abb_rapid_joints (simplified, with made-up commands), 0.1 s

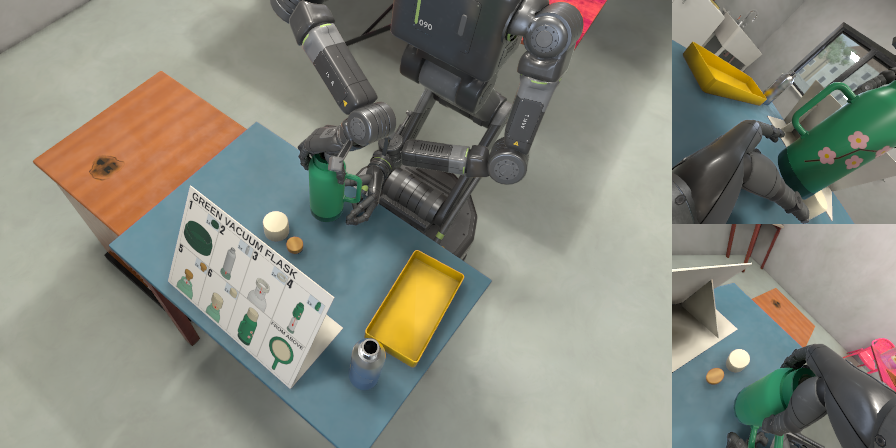R joints 106 -1 -114 76 96 -102 155, 479 -27 970, 0 3 -100, 12 -99 -3, 72, tips 15 0 125, 21 85 126, 4 89 125, -13 87 121, -27 84 109. L joints 16 12 -74 87 106 79 8, 433 -5 815, 88 -47 -3, -47 -88 -1, 96, tips 15 12 123, 23 -106 124, 6 -106 125, -10 -41 66, -22 -40 59. Torso joints 308. Base. Camera 1032 419 1926, -42 -30 -86, -62 79 2
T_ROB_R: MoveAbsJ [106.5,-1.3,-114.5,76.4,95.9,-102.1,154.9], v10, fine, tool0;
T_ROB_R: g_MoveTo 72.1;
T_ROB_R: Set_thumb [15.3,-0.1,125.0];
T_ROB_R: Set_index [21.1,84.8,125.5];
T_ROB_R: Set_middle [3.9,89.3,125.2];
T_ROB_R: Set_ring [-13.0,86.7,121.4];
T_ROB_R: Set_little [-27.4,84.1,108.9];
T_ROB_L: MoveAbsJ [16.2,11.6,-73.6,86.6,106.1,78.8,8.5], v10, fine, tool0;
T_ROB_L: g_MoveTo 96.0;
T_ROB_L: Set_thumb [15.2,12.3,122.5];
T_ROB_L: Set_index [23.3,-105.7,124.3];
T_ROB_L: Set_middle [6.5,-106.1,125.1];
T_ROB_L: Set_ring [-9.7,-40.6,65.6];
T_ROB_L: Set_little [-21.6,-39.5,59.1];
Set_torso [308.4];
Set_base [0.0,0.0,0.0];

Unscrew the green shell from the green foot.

T_ROB_R: MoveAbsJ [106.6,-1.2,-114.3,76.5,96.0,-102.3,154.8], v20, fine, tool0;
T_ROB_R: g_MoveTo 57.5;
T_ROB_R: Set_thumb [15.9,44.0,119.9];
T_ROB_R: Set_index [20.2,60.6,122.3];
T_ROB_R: Set_middle [4.5,75.0,123.3];
T_ROB_R: Set_ring [-12.1,78.6,120.8];
T_ROB_L: MoveAbsJ [18.0,9.3,-72.7,83.2,107.0,77.3,8.7], v150, fine, tool0;
T_ROB_L: Set_thumb [15.0,13.1,122.9];
T_ROB_L: Set_index [23.4,-105.7,124.5];
T_ROB_L: Set_middle [5.7,-106.3,125.0];
T_ROB_L: Set_ring [-9.7,-40.1,65.1];
T_ROB_L: Set_little [-21.7,-39.7,59.1];
